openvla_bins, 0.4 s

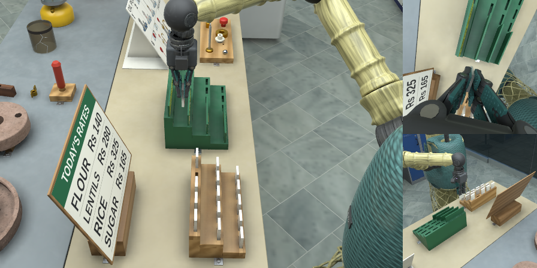R -53 -132 1252, -1 74 68, 100 1 0, 6. Camera 1027, 2 -73 -68

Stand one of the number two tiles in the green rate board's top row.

112 71 174 128 130 128 0
